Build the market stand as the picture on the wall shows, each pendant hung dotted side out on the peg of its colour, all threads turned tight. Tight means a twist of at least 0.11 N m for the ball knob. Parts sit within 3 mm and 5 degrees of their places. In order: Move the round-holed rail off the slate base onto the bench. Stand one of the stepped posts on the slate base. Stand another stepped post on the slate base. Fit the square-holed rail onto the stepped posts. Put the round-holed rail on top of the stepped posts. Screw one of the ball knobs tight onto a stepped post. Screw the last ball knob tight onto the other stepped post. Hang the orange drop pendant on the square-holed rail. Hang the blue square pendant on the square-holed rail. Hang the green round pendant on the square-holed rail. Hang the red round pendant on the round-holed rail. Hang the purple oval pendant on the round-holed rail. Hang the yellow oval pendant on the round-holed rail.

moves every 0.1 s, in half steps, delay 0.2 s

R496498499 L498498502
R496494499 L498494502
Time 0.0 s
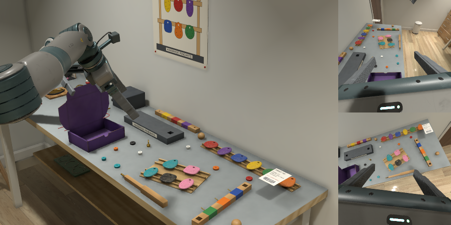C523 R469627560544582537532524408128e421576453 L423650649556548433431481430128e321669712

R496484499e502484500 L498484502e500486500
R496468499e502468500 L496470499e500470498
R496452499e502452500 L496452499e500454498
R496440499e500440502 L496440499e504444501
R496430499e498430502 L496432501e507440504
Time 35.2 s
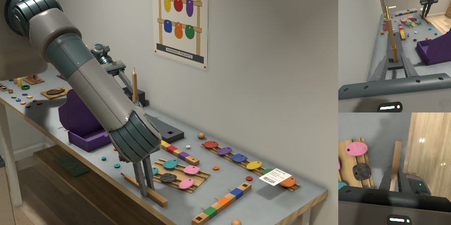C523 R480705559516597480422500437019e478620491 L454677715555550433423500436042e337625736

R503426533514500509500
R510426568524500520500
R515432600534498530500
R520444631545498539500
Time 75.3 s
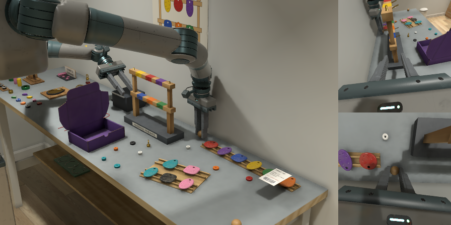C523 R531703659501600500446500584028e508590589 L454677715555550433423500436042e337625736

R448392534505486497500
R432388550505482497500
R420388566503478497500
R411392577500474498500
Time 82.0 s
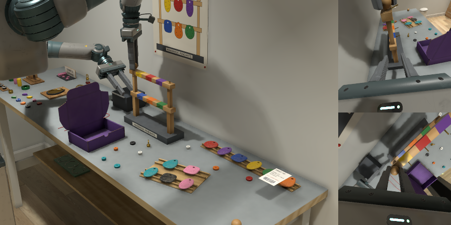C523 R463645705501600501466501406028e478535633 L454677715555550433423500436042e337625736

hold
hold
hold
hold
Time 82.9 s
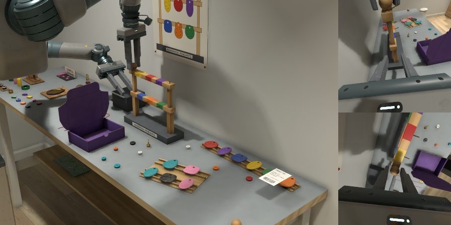C523 R462645705501600500438501422038e476532634 L454677715555550433423500436042e337625736

R499498496500492500500e509516498
R497498495500452500500e536552487
R499498496500406500500e547568480
R501498496500372500500
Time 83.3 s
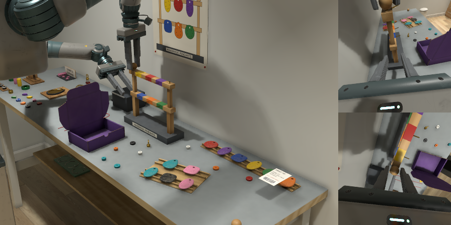C523 R462645705501600500440501420037e476533633 L454677715555550433423500436042e337625736

R503498497500358500500
R498498498500352498500
R498498498500352498500
R497498497500352498500
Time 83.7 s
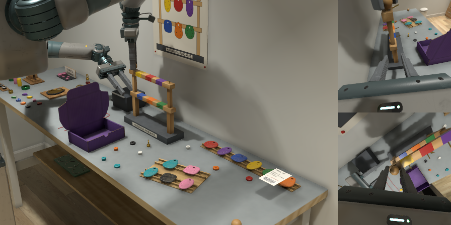C523 R462645705500600500508500400037e483542630 L455677715555550433423500436042e337625736

R498498498500352500500
R501498496500352500500
R501498496500352500500
R501498496500352500500
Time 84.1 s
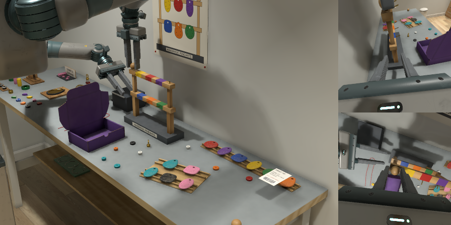C523 R462645705501600500581500442037e486546629 L454677715555550433423500436042e337625736

R498498498500352500500
R498498498500354498500e499516504
R498498498500356498500
R499498496500358498500
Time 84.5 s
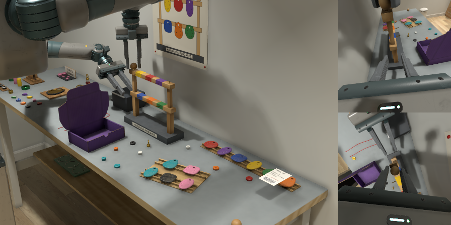C523 R462645705500600501597500525037e488551628 L454677715555550433423500436042e337625736

R499498496498358500500
R499498496498358500500
R498498498498358500500
R498498498500360500500
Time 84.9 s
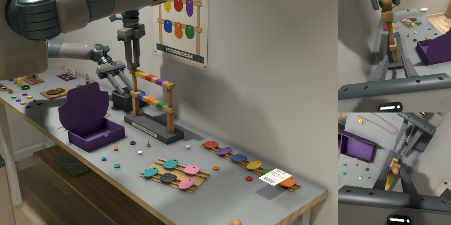C523 R462645705500600500546499589037e488553627 L454677715555550433423500436042e337625736

R500498498500360500500
R499498496500358500500
R499498496500358498500
R499496496500358498500
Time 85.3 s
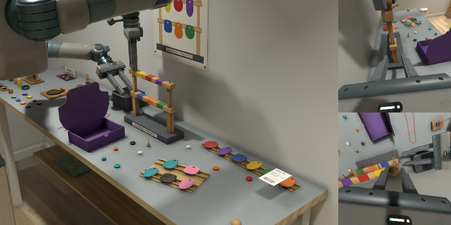C523 R462645705500600500466500594037e489556627 L454677715555550433423500436042e337625736

R499498496500360498500e497504503
R498498498498380500500
R498500498500422500500
R498498498500464500488
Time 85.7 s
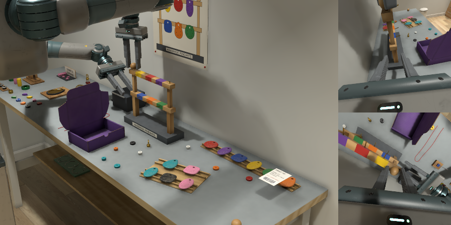C523 R462645705501600501408500539037e490557626 L454677715555550433423500436042e337625736

hold
hold
hold
R501498496500522500500
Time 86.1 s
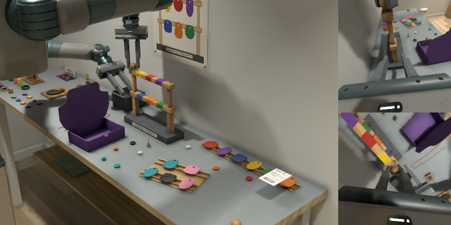C523 R462645705500600501401500515029e489557626 L454677715555550433423500436042e337625736

R501498496500566500494
R499498496500610500500
R499498496500634500500
R498498498500642500500
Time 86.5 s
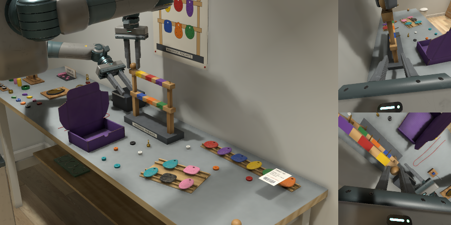C523 R462645705500600500407500535029e489557626 L454677715555550433423500436042e337625736

R498498498502644500500
R500498498502646500500
R499498496502646500500
R499498496502646500500e492486508
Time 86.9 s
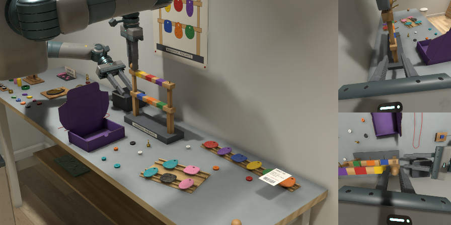C523 R462645705500600500463500593029e489556627 L454677715555550433423500436042e337625736

R499498496502644500500
R498498498502644500500
R500498498502644502500
R500498498502646502500
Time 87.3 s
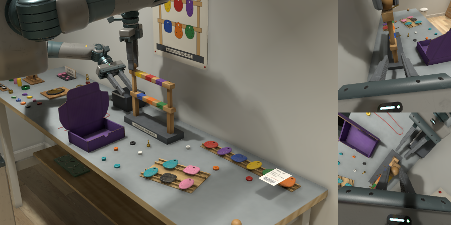C523 R462645705501600501546499589029e488553627 L454677715555550433423500436042e337625736

R501498496502646500500
R499498496500646500500
R497498495500644500500e488482510
R498498498500644500500
